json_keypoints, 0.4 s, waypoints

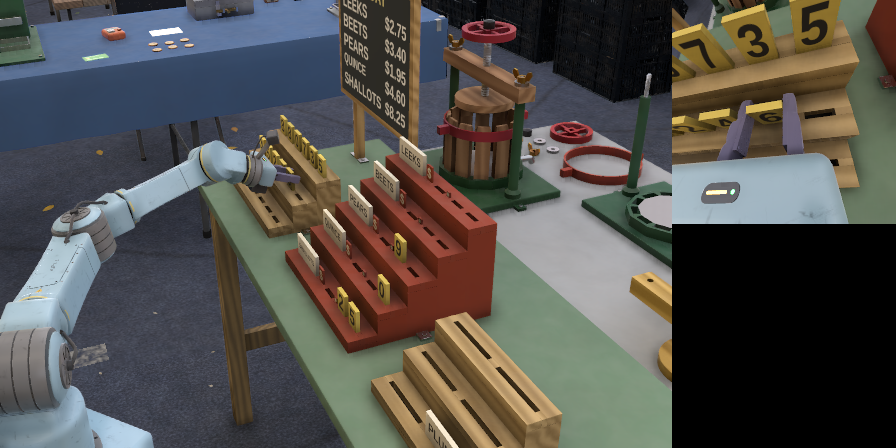R 863 25 97, 71 -60 -37, -65 -76 0, 33. Base. Camera -555 -861 893, 77 42 -48, 47 -88 -3
{"arm": {"points": [777.7, 97.0, 140.7, 880.1, 45.0, 96.8, 845.9, 4.6, 96.8]}, "base": [0.0, 0.0, 0.000]}

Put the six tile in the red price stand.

{"arm": {"points": [764.3, 92.2, 175.8, 855.9, 28.2, 131.0, 843.0, 12.8, 130.9]}, "base": [-0.1, 0.1, 0.000]}
